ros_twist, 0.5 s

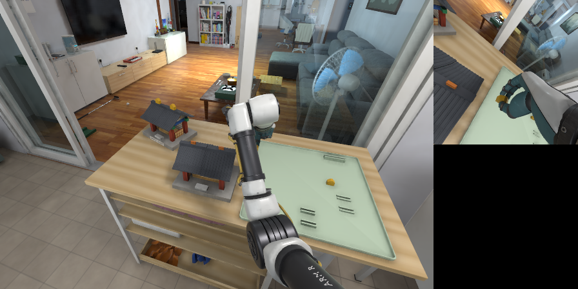R 605 -316 197, 0 -1 -100, 85 -53 0, 10, tips 15 34 124, 23 59 125, 6 58 125, -10 43 56, -22 42 51. Base. Camera 93 -28 630, 77 -22 -60, -27 -96 1

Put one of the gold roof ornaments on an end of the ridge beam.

twist: {linear: {x: 0.071, y: 0.196, z: 0.052}, angular: {x: 0.02, y: 0.00, z: -0.02}}
gripper: {position: 0.000}
thumb: {thumb_x: 0.000, thumb_y: 0.000, thumb_z: 0.000}
index: {index_x: 0.000, index_y: 0.000, index_z: 0.000}
middle: {middle_x: 0.000, middle_y: 0.000, middle_z: 0.000}
ring: {ring_x: 0.000, ring_y: 0.000, ring_z: 0.000}
little: {little_x: 0.000, little_y: 0.000, little_z: 0.000}
cmd_vel: {linear: {x: 0.000, y: 0.000}, angular: {z: 0.000}}
